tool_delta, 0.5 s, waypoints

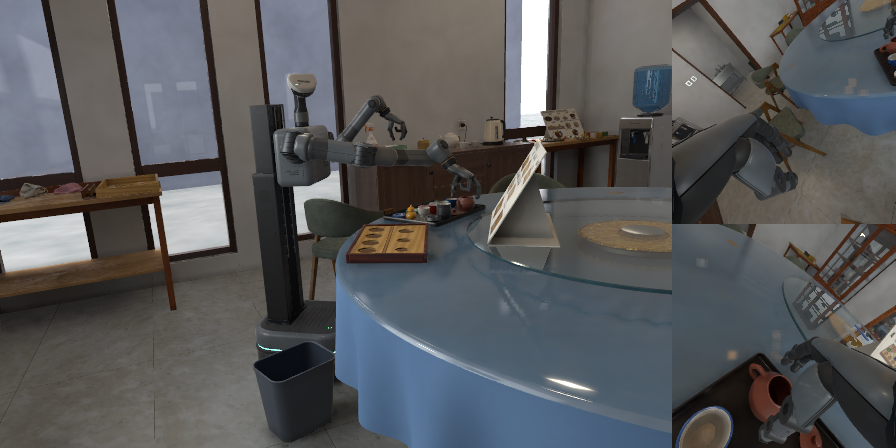R 515 383 1997, 0 100 0, 87 0 -50, 86, tips 17 -4 123, 28 97 125, 6 98 125, -13 40 66. L 316 166 2614, -1 100 0, -98 -1 18, 22, tips 17 -28 123, 25 -66 125, 6 -66 124, -13 -40 67. Base. Camera 1212, -2 23 97, 100 7 0

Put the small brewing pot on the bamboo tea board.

R504498529500500500493t500505500i500496500m500496500r500501500 L500500500500500500501t500500500i500500500m500500500r500500500 B500500500
